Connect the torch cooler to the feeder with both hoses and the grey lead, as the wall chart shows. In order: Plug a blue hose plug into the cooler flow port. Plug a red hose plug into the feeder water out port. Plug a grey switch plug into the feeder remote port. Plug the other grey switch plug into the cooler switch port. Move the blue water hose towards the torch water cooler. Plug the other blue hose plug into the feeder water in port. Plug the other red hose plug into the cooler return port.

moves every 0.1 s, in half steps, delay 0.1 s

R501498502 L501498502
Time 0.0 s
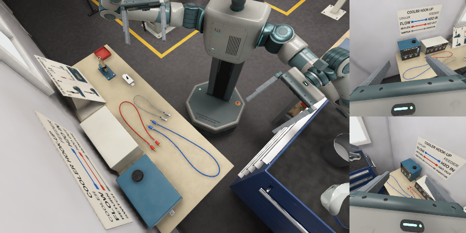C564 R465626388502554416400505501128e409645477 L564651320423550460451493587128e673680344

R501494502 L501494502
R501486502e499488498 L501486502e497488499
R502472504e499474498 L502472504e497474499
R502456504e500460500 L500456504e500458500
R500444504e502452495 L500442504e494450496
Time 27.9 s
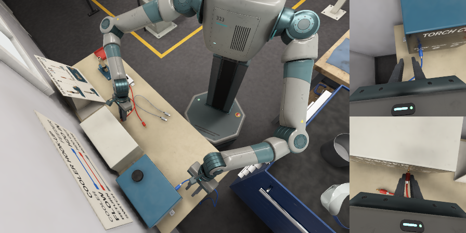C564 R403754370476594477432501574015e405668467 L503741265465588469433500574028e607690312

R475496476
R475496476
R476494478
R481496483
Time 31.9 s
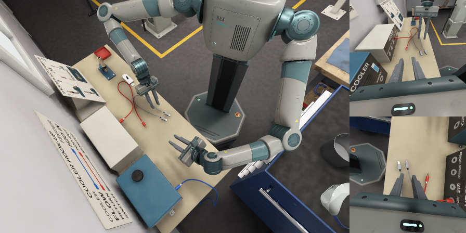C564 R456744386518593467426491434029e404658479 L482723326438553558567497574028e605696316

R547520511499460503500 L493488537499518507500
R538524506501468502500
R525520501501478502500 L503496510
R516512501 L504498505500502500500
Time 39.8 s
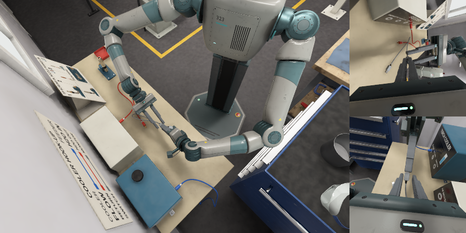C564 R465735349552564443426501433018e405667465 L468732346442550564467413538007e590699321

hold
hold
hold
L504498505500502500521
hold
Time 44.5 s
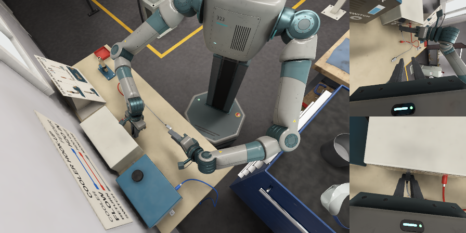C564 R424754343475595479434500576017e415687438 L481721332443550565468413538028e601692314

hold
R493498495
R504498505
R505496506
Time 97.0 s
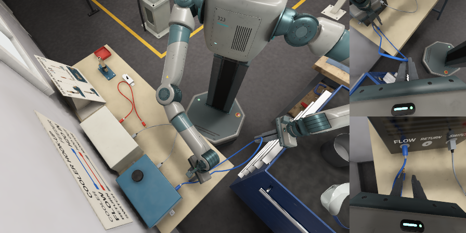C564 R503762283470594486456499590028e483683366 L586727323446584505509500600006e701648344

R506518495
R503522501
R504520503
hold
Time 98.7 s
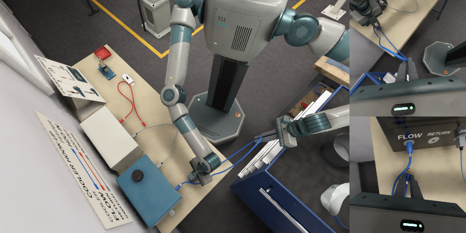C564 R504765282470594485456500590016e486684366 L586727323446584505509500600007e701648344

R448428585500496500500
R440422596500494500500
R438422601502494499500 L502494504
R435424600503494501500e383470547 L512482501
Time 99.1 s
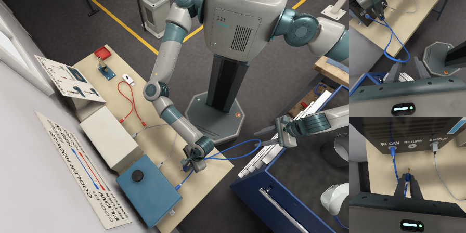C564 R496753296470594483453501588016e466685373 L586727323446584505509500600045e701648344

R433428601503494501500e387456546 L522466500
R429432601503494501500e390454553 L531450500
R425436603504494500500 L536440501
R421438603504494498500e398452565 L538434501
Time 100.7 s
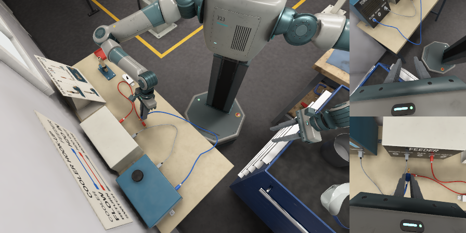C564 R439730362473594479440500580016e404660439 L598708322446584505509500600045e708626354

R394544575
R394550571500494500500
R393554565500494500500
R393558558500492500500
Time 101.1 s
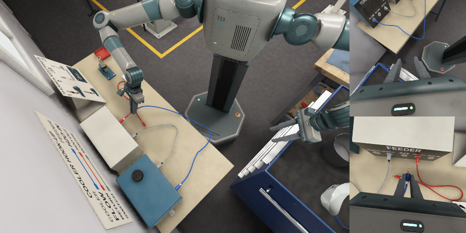C564 R421738375474594479437500578016e402657461 L598708322446584505509500600045e708626354

R395562553501492502500
R398562542499494503500
R407558529498494501500
R426548513498496501500
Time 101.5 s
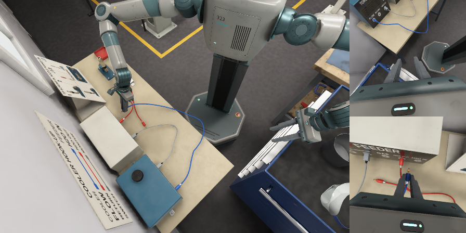C564 R403749383475594478434500575016e402654475 L598708322446584505509500600045e708627354

R450534502500496500500
R472518498
hold
hold
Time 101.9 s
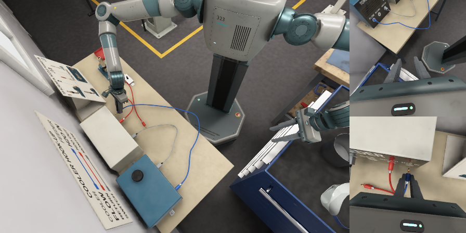C564 R395755384475594477432500574016e403655476 L598708322446584505509500600045e708627354

hold
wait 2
R502500499
hold
hold
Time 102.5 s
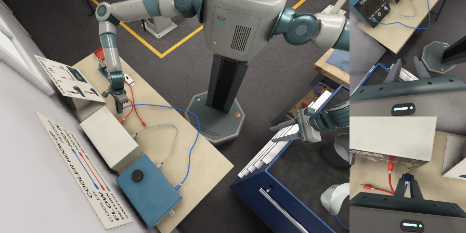C564 R395755384475594477432500574016e403655476 L598708322446584505509500600045e708627354

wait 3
R497496499
R491496495
R483496488
R478498482
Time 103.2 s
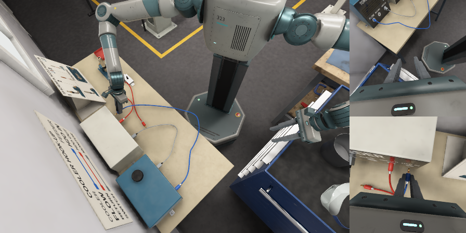C564 R394755383475594477433500574016e403656476 L598708322446584505509500600045e708627354

R476498478
R476498478500500500500
R475496476
R476496478e498500477
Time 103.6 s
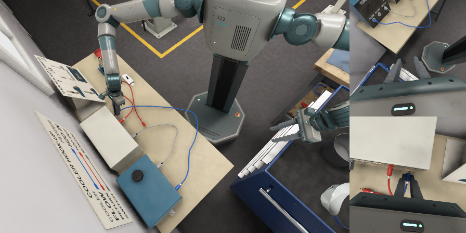C564 R391755381476594478433500574016e402656473 L598708322446584505509500600045e708627354

R477498480
R479498484
R494498496
R505498506
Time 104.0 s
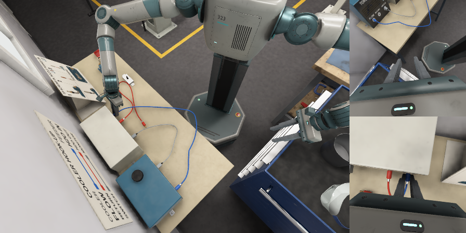C564 R389755379477595479433500574016e402656471 L598708322446584505509500600045e708627354

R506496508
hold
R507496505
hold
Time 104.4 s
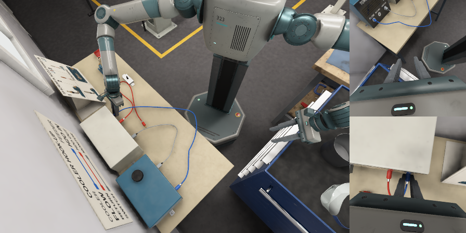C564 R389755379475594478433500574016e402656472 L598708322446584505509500600045e708627354

hold
hold
R507496505502498499513
hold
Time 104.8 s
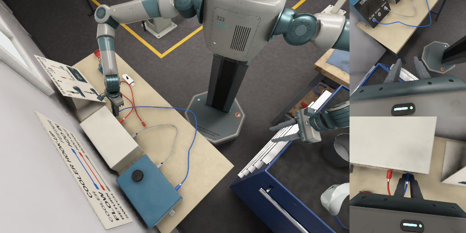C564 R389755379475594477433500574016e402656472 L598708322446584505509500600045e708626354

R504496503500500500500
hold
R508488503
R521464507
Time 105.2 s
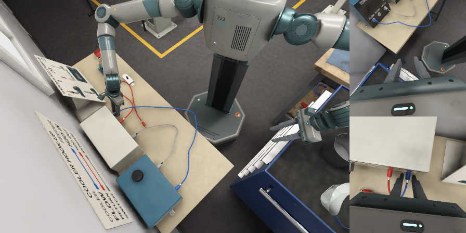C564 R390754380476594478432500574029e402656473 L598708322446584505509500600045e708626354

R533450509500492500500
R538452506498476501500
R538466501497464499500
R539476497497456499500
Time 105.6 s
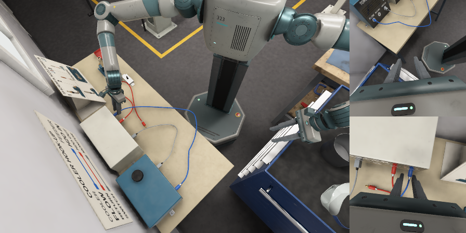C564 R395748381476594476429500570029e402653475 L598708322446584505509500600045e708626354

R539482494497454499500
R541484493496454500500
R543488493496454500500
R543488493497454499500
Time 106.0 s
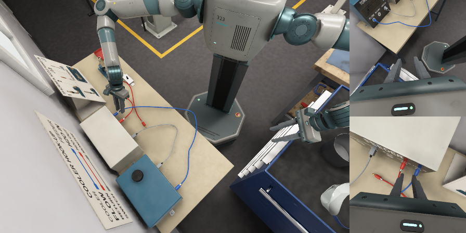C564 R401745380484594469413501549029e402651479 L598708322446584505509500600045e708627354

R543492493497454499500
R543494493497454499500
R543496493496454500500
R545498492496454500500
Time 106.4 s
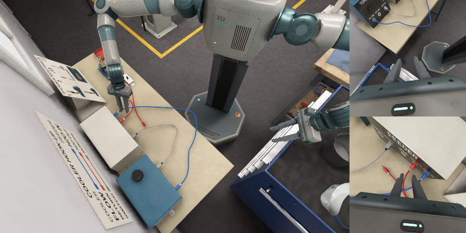C564 R408743378493593465403502524029e403650481 L598708322446584505509500600045e708627354

R545500492496452500500e498498492
R545502492497452499500e498500486
R542504491497454499500e497500484
R542506491497454499500
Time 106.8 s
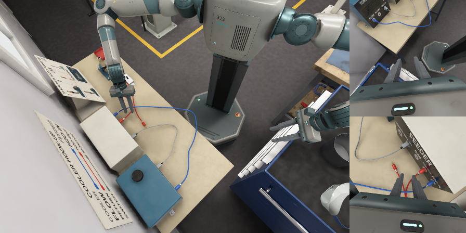C564 R416744376503592462400502495029e402649480 L598708322446584505509500600045e708627354

R540508490496454502500
R540512492496454502500
R538516491496454500500
R535520490497456499500
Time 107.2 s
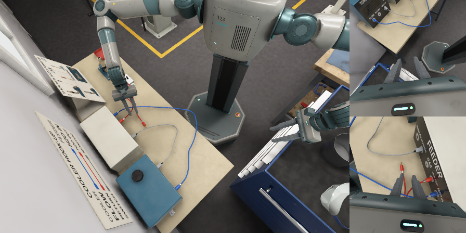C564 R423745374513592463405501468029e402651477 L598708322446584505509500600045e708627354

R527520491497462499500
R521520492498470501500
R513516496498480501500
hold
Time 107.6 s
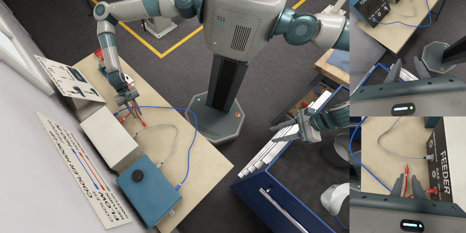C564 R428749372522591465415500447029e402653473 L598708322446584505509500600045e708627354

hold
hold
hold
R509528491
R515556481
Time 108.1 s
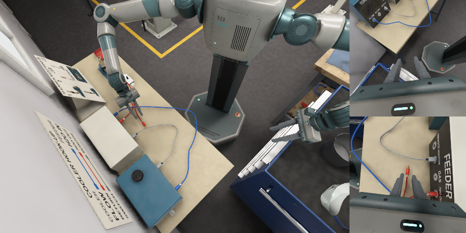C564 R429750372523591466418500443029e402654472 L598708322446584505509500600045e708627354

R521576474
R518576473
R515558481
R512540488e505520469 L502498504
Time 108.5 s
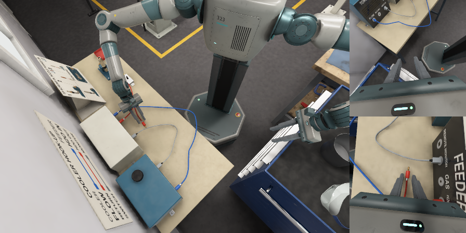C564 R431761368524591466418500443029e402660465 L598708322446584505509500600045e708627354

R506518495
hold
R501500502500500500500
hold
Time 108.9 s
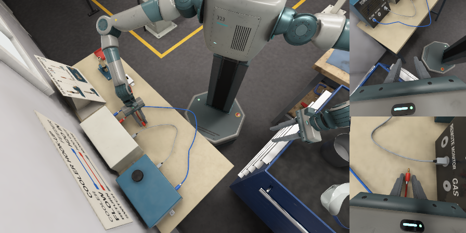C564 R433766366523591466418500443029e403663462 L598708322446584505509500600045e708626354

R501498502500500500471
hold
hold
hold
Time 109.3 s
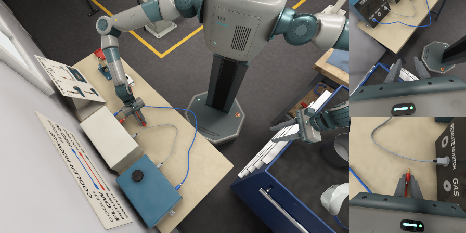C564 R433766366523591466418500443015e403663462 L598708322446584505509500600045e708626354

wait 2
R501470502
R503440501500502500500
R512410488499516498500
R524398475500530496500
R541398456499540494500
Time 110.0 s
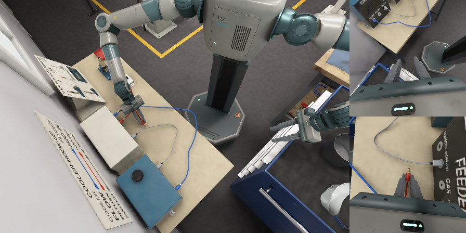C564 R433759366522591466416500446015e402660464 L598708322446584505509500600045e708626354

R554408441499544494500
R565424427499546494500
R569438418499548494500e507516417
R574452413499548494500e512524401
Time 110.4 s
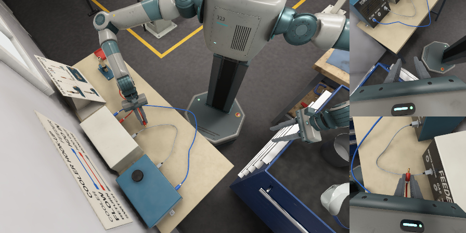C564 R441743356516590460405503468015e402658459 L598708322446584505509500600045e708626354

R576462410499548494500e519530391
R578476409499546494500e529540381
R577486407499546494500e540546376
R577496405497548495500e550550374
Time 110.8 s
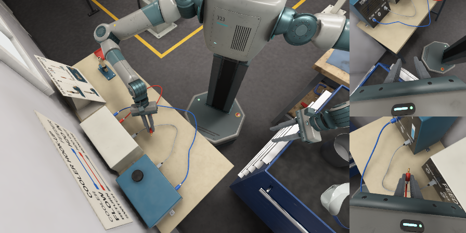C564 R453736341508590457400507496015e404663441 L598708322446584505509500600045e708626354

R575506406497548495500
R573516407497548495500
R570524406499546494500
R567530408499546494500
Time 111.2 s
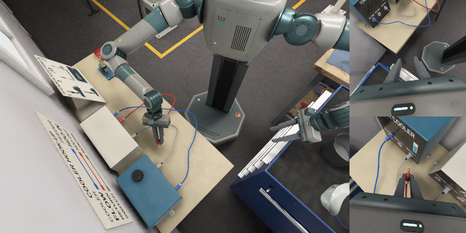C564 R466737324499590456403510523015e414672420 L598708322446584505509500600045e708626354

R564536407497546495500
R559540405497548495500e598546399
R552546406497548495500e603540406
R538548408497546495500
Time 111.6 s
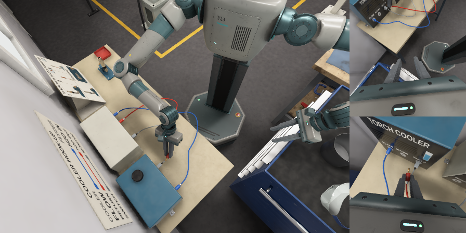C564 R477743307490590457414514549015e429681401 L598708322446584505509500600045e708626354

R525550415497542495500
R507544432498534496500
R494534452496526497500
R488518475497514499500
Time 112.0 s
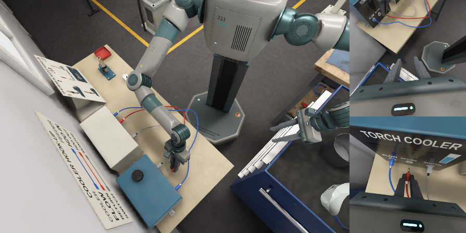C564 R482752291483590461430517569015e445686388 L598709322446584505509500600045e708626354

hold
hold
hold
hold
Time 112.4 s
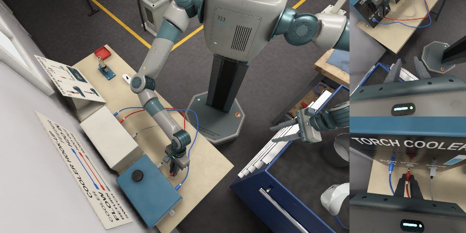C564 R481754288481590461434518573015e448687386 L598708322446584505509500600045e708626354

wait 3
R496496502
hold
hold
R499498503
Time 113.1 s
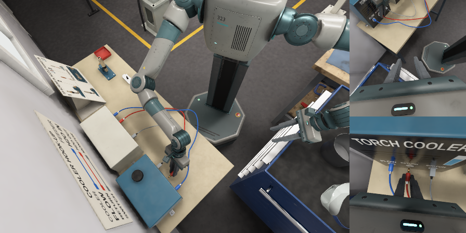C564 R481754288481590461434518573015e448687386 L598708322446584505509500600045e708626354

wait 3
R494500501500502500500
R489502496
R482500491
R477498484
R475498481
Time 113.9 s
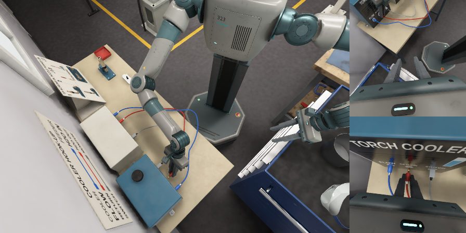C564 R479755287480590461435517574015e448687386 L598708322446584505509500600045e708626354

R474498479
R472498478
R474498479
R475498481
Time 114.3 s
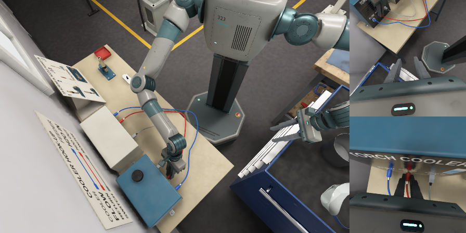C564 R476755284481591462435517574015e449686384 L599708322446584505509500600045e708626354

hold
R487498491
R500498504
R504498509
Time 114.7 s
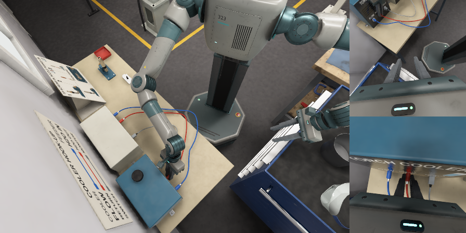C564 R475755283481591463434517574015e449685384 L599708322446584505509500600045e708627354

hold
hold
hold
hold
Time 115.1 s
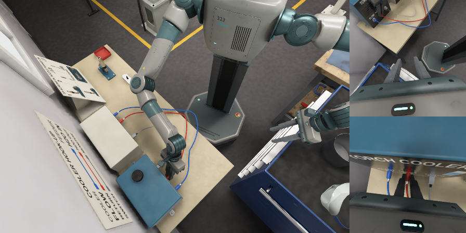C564 R475755283480590461434518573015e448686385 L598708322446584505509500600045e708626354

hold
R503496507500500500514
hold
hold
